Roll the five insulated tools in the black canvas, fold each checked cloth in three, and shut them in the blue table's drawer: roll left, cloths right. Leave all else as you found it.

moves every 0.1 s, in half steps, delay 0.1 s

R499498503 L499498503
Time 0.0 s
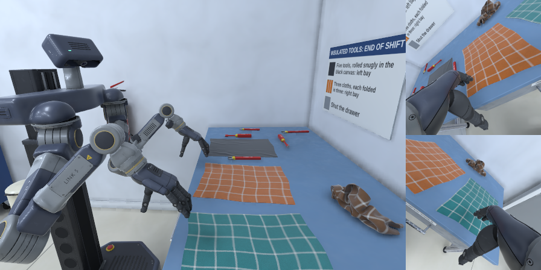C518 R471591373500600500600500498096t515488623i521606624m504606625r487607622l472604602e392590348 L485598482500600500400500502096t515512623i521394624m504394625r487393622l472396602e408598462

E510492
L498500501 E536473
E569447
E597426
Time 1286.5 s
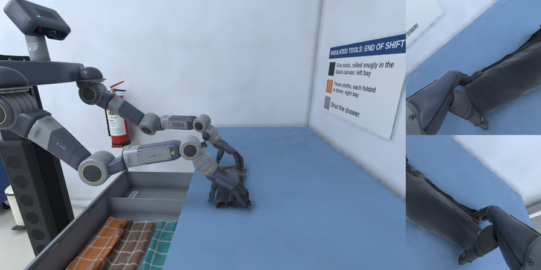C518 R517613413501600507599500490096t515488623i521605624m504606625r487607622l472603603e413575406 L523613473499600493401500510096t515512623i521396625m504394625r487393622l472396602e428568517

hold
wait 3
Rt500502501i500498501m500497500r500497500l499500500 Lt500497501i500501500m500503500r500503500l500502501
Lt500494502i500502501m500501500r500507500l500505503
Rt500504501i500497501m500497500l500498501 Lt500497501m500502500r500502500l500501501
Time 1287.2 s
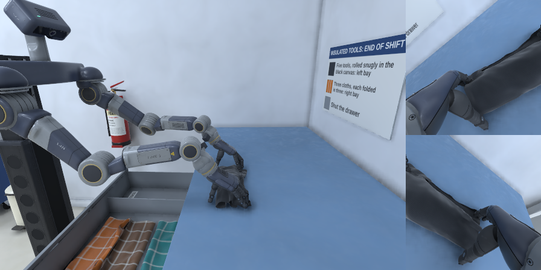C518 R517613413501600507599500490096t515488623i521605625m504606625r487606622l472603603e413575406 L524613473499600493401500510096t515512623i521397625m504395625r487394622l472396603e428568517

Ri500497501r500493500l500496502 Lt500495501m500502500r500504500l500503502
Rt500510502i500494501m500496500r500492500l500496502 Lt500488502i500505501m500505500r500504500l500503502
Rt500503501i500501500m500499500r500499500l500502499 Lt500499500i500501500m500501500r500503500l500502501
Rt500508502i500499501m500497501r500499500l500501500 Lt500494501i500504501m500502500r500503500l500503501
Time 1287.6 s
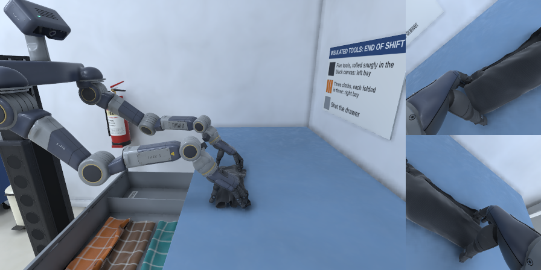C518 R517613413501600507599500490092t515494624i521599626m504602625r487598622l472597606e413575406 L524613473499600493401500510089t515503625i521400626m504398625r487401622l472401605e428568517

Rt500499499i500501499m500499500 Lt500503499i500499499
Rt500507501i500494501m500496500r500496500l500498501 L496498498t500492501i500504501m500504500r500502500
Rt500518502i500490502m500493500 Lt500484501i500508501m500506500r500502500
Rt500496499i500507498m500499500r500502500l500501499 Lt500483500i500509501m500506500l499498499
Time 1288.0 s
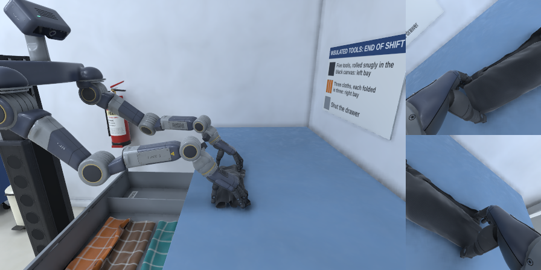C518 R517613413501600507599500490083t515499626i521595627m504599625r487597622l472597606e413575406 L523613473499600493401500510084t515500626i521402626m504400625r487403622l473407608e428568517

Ri500509497m500502500 L498498500t500492500i500504500r500502500
Lt500501499m500502500r500504500l499500500
Ri500504498 Lt500505499i500500499m500502500r500506500l499501501
Lt500506499i500499499
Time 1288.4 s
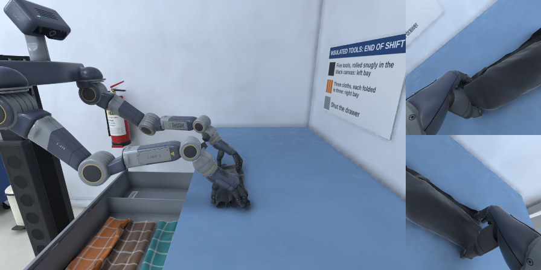C518 R517613413501600507599500490085t515497625i521596627m504598625r487598622l473595607e413575406 L523613473499600493401500510063t516486626i521410627m504406625r487406622l473408608e428568516

Li500500499m500502500r500504500l500502500
Rt500506501i500505499m500498500r500497500l499501500 Lt500503499m500502500r500503500
Rt500517502i500499500m500495500 Lt500502499r500503500l500502500
Rt500500499i500506499m500498500r500498500l499502499 Lt500502500
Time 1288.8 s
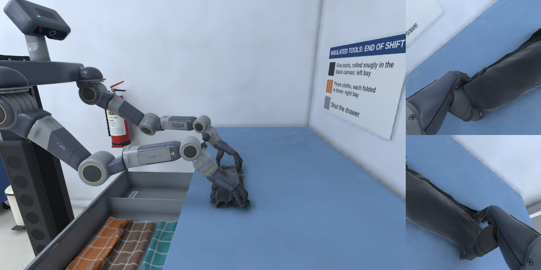C518 R517613413501600507599500490085t515497625i521596627m504598625r487598622l473595607e413575406 L523613473499600493401500510068t515492625i521410626m504409625r487412622l473411609e428568516

Rt500496499i500503499 Lt500503500i500499500r500499500l500499500
Lt500506500i500497500m500497500r500494500l500495499
Ri500502499 Lt500508500i500495500m500495500r500491500l500493498
Lr500492500l500494498
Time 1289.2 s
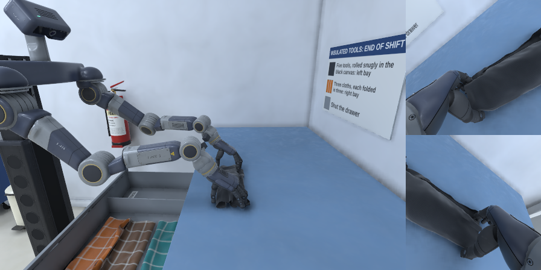C518 R517613413501600507599500490082t515499625i521596627m504596625r487596622l472597606e413575406 L523613473499600493401500510072t515496625i521409626m504409625r487411622l473409608e428568516

Lr500496500
Rt500503500i500507498m500499500r500499500l500498501
Rt500515501i500501500m500496500
Rt500499500i501504499m500501500r500501500l500501500
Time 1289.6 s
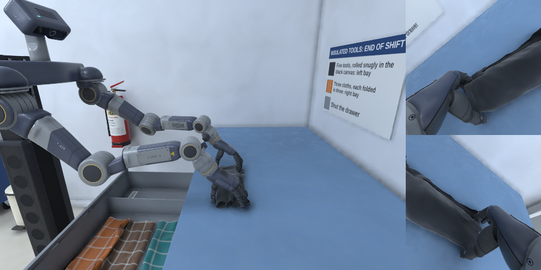C518 R517613413501600507599500490081t515499625i520596627m504595625r487596622l472597606e413575406 L523613473499600493401500510082t515502625i521405626m504404625r487404622l473404606e428568516

Ri501503498m500502500r500501500l500501500
Rm500502500
hold
Ri500503498
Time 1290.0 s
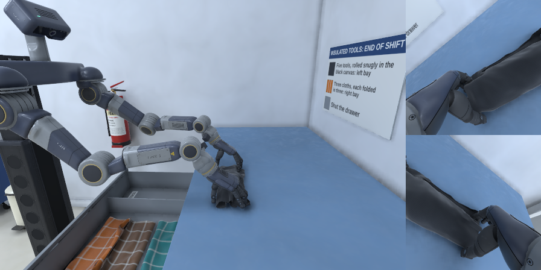C518 R517613413501600507599500490082t515499625i521596627m504596625r487596622l472597606e413575406 L523613473499600493401500510082t515502625i521405626m504404625r487404622l473404606e428568516

hold
Rt500508501i500503499m500497500r500498500l500499500
Rt500520501i500498501m500494500
Rt501528499i500493501m500492500
Rt501520499r500498500l500499501
Rt501509497i500493498m500492499r500493500l500494503 Lt500498500i500501500m500503500r500503500l500502501
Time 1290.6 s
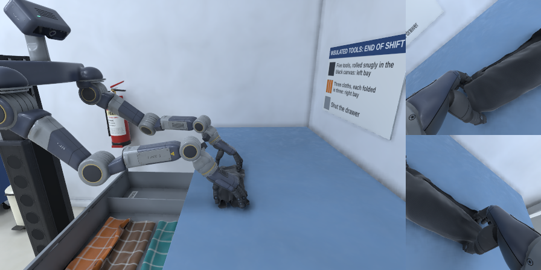C518 R517613413501600507599500490058t515517626i521592628m504590625r487594622l472595606e413575406 L523613473499600493401500510082t515502625i521405626m504404625r487404622l473404606e428568516

Rt500503498i500491497m500488499r500486500l500486503 Lt500494501m500502500r500505500l500504502
Rt499498499i500495498r500487500l500487502 Lt500499500m500502500r500502500l500501501
Ri500498499m500493500r500489500l500489500 Lt500494500i500502500m500502500r500504500l500503501
Ri500498499m500495500r500491500l500493499 Lt500485500i500507501m500505500
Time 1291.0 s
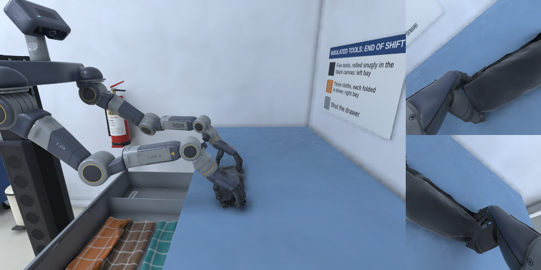C518 R517613413501600507599500490038t516527623i521581626m504578625r487581622l473582610e413575406 L523613473499600493401500510077t515499625i521406626m504406625r487408622l473406608e428568516

Rt500498501i500499500 Lt500501500i500499500m500501500r500501500l499500500
Rl500498500 Lt500504499i500500499m500501500
R498498502t500495501i500502500m500503501r500503500l500502501 Lt500501499i500498499m500501500r500503500l499500500
Rt500487501i500506500m500511501r500511500l500509501 Lt500489499i500503500m500503500
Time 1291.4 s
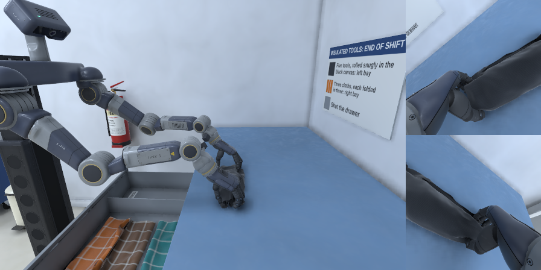C518 R517613413501600507599500490038t515523624i521580626m504573625r487573622l473575609e413575406 L523613473499600493401500510072t515495625i521408626m504409625r487410622l473410609e428568516

Rt500482500i500509500m500516501r500516500l500515499 Lt500483499i500506501m500505500l500501500
Rt500485500i500508500m500513500r500513500l500510499 Lt500489500m500505500r500504500l500502500
Lt500496500i500505500m500505500r500506500l499503499
Rl500503499 Lt500501500m500505500r500506500l499503499
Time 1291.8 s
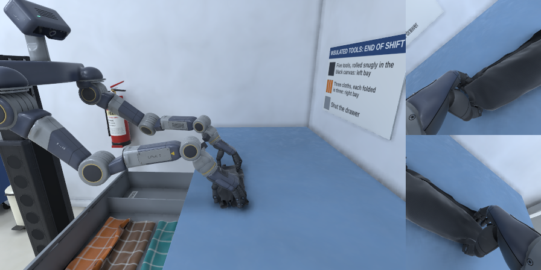C518 R517613413501600507599500490067t515507625i521589626m504588626r487588622l473589609e413575406 L524613473499600493401500510053t515481624i521413626m504414625r487414622l474415610e428568516

Lt500502500r500505500
Rt500502500i500497500m500497500r500498500l500499500 Ll500501499
Rt500505500m500498500r500495500l500495501 L498498498t500503500m499500500r501500500l500499500
Rt500501500i500498500m500498500r500498500l500498501 Lt500507500i500499499m500496500r500495500l500495500
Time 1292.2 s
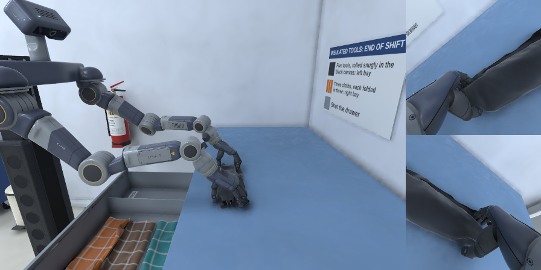C518 R517613413501600507599500490071t515504625i521589625m504590626r487590622l473591608e413575406 L524613473499600493401500510050t515482624i521415626m504419625r487421622l473419609e428568516

Rt500505500i500497500m500498500r500495500l500496500 Lt500511500i500497499m500494500r500492500l500495500
Rt500514499i500491500m500495499r500495500l500496500 Lr500493500
Rt500501500i500499500m500499500r500498500l500499500 Lr500496500
Rt500495500i500504500m500502500r500504500l500503500
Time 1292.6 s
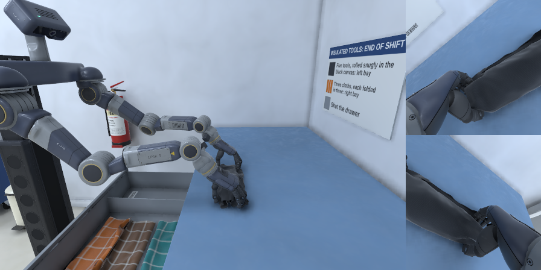C518 R517613413501600507599500490058t515511625i521584625m504586625r487584622l473585609e413575406 L524613473499600493401500510064t515492624i521413625m504413625r488413622l473413609e428568516

hold
hold
Rl500502500 L496498500
Rt500502500i500497500m500497500r500498500l500499500 Lt500498500i500503500m500502500r500503500l500499500
Rt500505500m500498500r500495500l500496500 Lt500494500i500504500m500501500r500507500l500503500
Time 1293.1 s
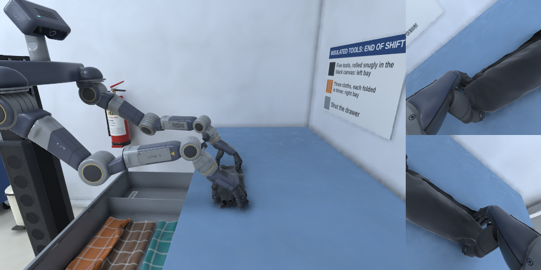C518 R517613413501600507599500490066t515507625i521588625m504588625r487588622l473589609e413575406 L524613473499600493401500510066t515494624i521412625m504413625r488412622l473413609e428568516

Rt500501500i500498500m500498500r500498500l500499500 Lt500489500i500506501m500503500l500504500
Rt500506500i500497500m500498500r500495500l499496500 Lt500488500i500506501m500503500r500505500l500504500
Rt500502500m500497500r500499500l500499500 Lt500491500i500506500m500504500r500503500l500503500
Rt500505500i500497500m500498500r500496500l500496500 Lt500493499i500506499m500505499r500504500l500504500
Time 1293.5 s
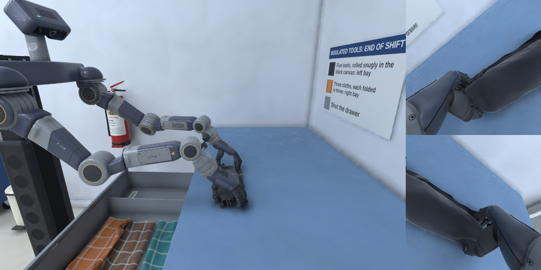C518 R517613413501600507599500490059t515510625i521584625m504585625r487583622l473586609e413575406 L523613473499600493401500510052t515484624i521417626m504416625r488419622l473417609e428568516

Rt500501500m500498500r500498500l500499500 Lt500496499i500506499m500505499r500505500l499505500
Rt500503500i500498500r500496500l500496500 Lt500499500m500504500r500505500l499505500
Rt500513498i500493499m500495499r500496500l500496500 Lr500505500l500504500
Rt500501500i500499500m500499500r500498500l500498500 Lt500502500l500503500
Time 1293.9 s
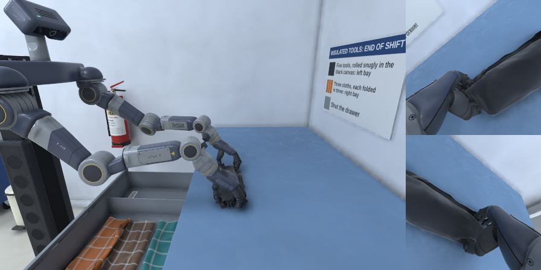C518 R517613413501600507599500490053t515514625i521581626m504582625r487580622l473582609e413575406 L523613473499600493401500510040t515477624i521423625m504422625r488425622l472423609e428568516

Rt500507499i500495500m500496500r500496500l500496500 Lt500501500i500502500m500501500r500502500l500503500
Rt500498500i500500501m500500501r500498500l500499500 L498498498t500502500i500501500l500501500
Rt500497500i500499500m500497500r500501500l500501500 Lt500503500r500497500l500497500
Lt500504500i500499500r500495500l500495500
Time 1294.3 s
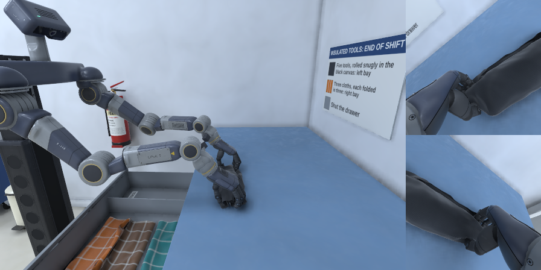C518 R517613413501600507599500490041t515521624i521577626m504579625r487575622l473577609e413575406 L524613473499600493401500510041t515479624i521424625m504423625r488428622l472426609e428568516

Ll500495500
hold
Ll500499500
Rt500501500i500498500m500499500r500498500 Lt500498500i500501500m500501500r500502500l500501500
Rt500505500i500495500m500495500r500494500l500496500 Lt500495500i500504500m500504500r500505500l500505500
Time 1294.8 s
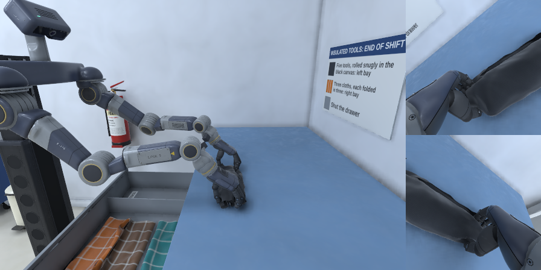C518 R517613413501600507599500490045t515517624i521577625m504577625r487577622l473579609e413575406 L524613472499600493401500510045t515483624i521423625m504423625r488423622l473420609e428568516

R496502500 L496502500m500504500r500505500
Rt500504500i500495500m500495500r500494500 L496502498i500504500m500504500r500505500l500505500
Rt500504500i500495500m500495500r500494500l499496500 Lt500497500i500504500m500504500r500505500l500505500
R498500500i500495500m500495500r500494500 L498500498i500504500m500504500r500505500l500505500
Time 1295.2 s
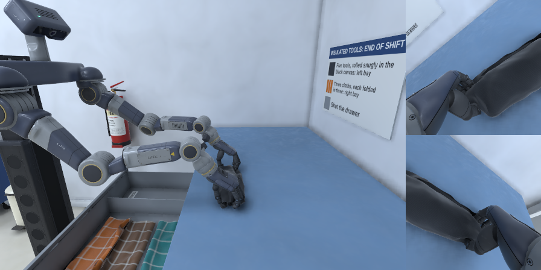C518 R517614413501600507599500490034t515522624i521571625m504571625r487570622l473575609e413575406 L523614472500600493401500510037t515479624i521426625m504428625r488429622l473426609e428568516

Rt500504500i500495500m500495500r500494500l500496500 Lt500497500i500504500m500504500r500505500l500505500
R498498502t500504500i500495500m500495500r500494500l500495500 Lt500497500i501504500m500504500r500505500l500505500
Rt500504500i500495500m500495500r500494500l500495500 L496500498t500497500i501505500m500504500r500505500l500505500
Rt500504500i500494500m500495500r500494500l500495500 Lt500497500i500505500m500504500r500506500l500505500
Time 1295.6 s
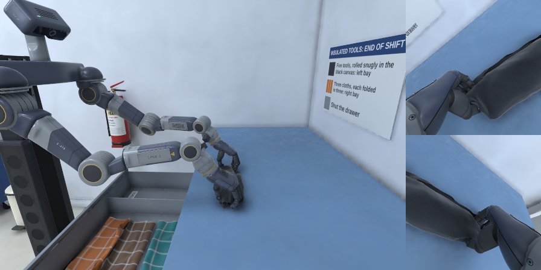C518 R517614413501600507599500490023t515527624i521565626m504565625r487562622l472569609e413575406 L524614472500600493401500510030t516476624i521430625m504433625r488436622l473433609e428568516

Rt500504500i500494500m500495500r500494499l500494500 Lt499496500i500505500m500504500r500506500l500505500
Rt499504500i500494500m500495500r500494499l500494500 Li500506500m500504501r500506500l500505500
Rt499504500i500493500m500495500r500494500l500494500 L496500498t500496500i500506499m500504500r500506500l500505500
Rt500505500i500493499m500495500r500495500l500494500 Lt500495500i500507499m500505500r500506500l500505500
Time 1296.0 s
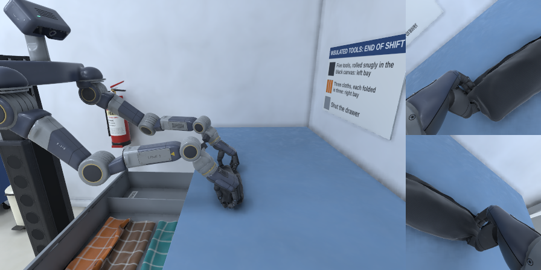C518 R517614413501600507599500490012t515531624i521559626m504558625r487554621l472562610e413575406 L524614472500600493401500510023t515473624i521434626m504437625r488444622l473440609e428568516

Rt500505500i500492499m500495500r500495500l500494500 L496500498t500494500i500507500m500505500r500506500l500505500
Rt500505500i500493499m500495500r500495500l500494500 Lt500498500i500502500m500505500r500506500l500505500
Rt500506500i500494499m500495500l500494500 Lm500506500r500505499l500505500
Rt500507500i500494499m500494500l500494500 Lm500506500l500505500
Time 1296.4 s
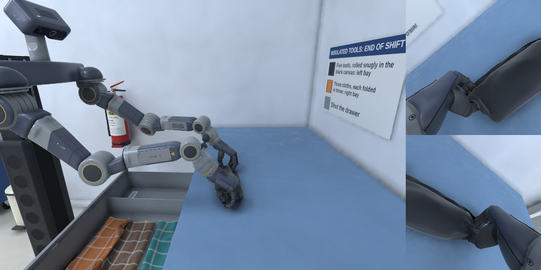C518 R517614413501600507599500490002t515535625i521552626m504552626r487548622l472554610e413575406 L523613472500600493401500510020t514473625i521436626m504442626r488451622l473446609e428568516

Rt500508499 Lm500506499l500504500
Rt501513496i499492497m500496498 Lm500506499
Rt503525490i498486494m501494496 Lm500506499
Rt504535483i498481491m501491494 Lm500506499
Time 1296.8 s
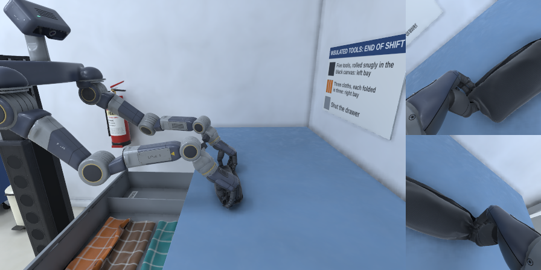C518 R517614413501600507599500490000t514536626i521550626m504549626r487547622l472549610e413575406 L523614472500600493401500510017t514473625i521436626m504448626r488453621l473451610e428568516

Rt505536483i498480491m501491495 Lt501493499i500504499m500501499r500496500l500498500
R498500500 Lt502481495i499510497m500503498l500497500
Lt503470490i499516495m501506497
Lt504468487i499518494m501508496
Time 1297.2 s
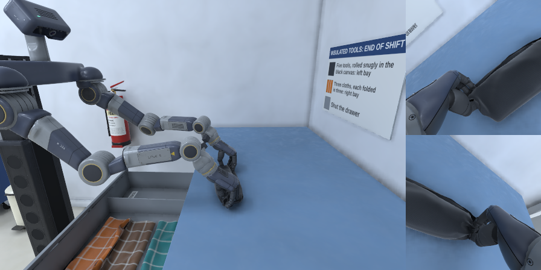C518 R517614413501600507599500490000t514538625i522550626m505548625r487547622l472549610e413575406 L523614472499600493401500510005t514465623i521439625m504450625r488450621l473449609e428568516

R496498500 L498496498r500501500
R496494502 L498494498i499513495m500509496l500501500
R498492502 L498492498t502478489i499514494r500502500l500502500
R498490500 L498488500t502478489m501510495r500502500
